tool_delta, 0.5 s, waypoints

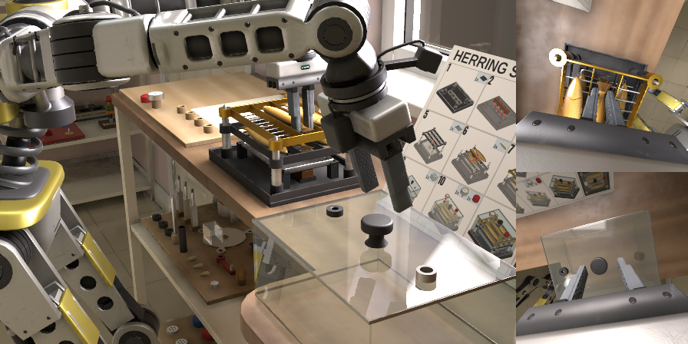R 134 336 783, 27 95 14, 44 0 -90, 55. L 68 421 1298, 5 99 -9, -90 0 -45, 15. Base. Camera 539, -1 37 93, 100 3 0

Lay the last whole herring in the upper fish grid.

R500500500 L502500485500500500515 B500500500
